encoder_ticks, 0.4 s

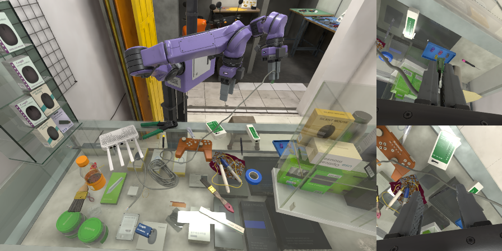R joints 147 58 57 104 -14 -126 80, 445 -289 1241, 0 0 -100, -9 100 0, 50. L joints 118 14 89 78 -48 -95 61, 552 -53 1253, 35 -24 -91, 57 82 0, 10. Torso joints 816. Base. Camera 689 -852 1608, -46 58 -67, 79 61 -1
3725,2710,2700,3227,1884,611,2953,50,3394,2205,3061,2939,1498,963,2739,10,816,0,0,2048

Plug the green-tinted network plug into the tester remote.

3734,2716,2699,3238,1888,606,2961,50,3400,2210,3062,2951,1500,963,2747,0,816,81,0,2048
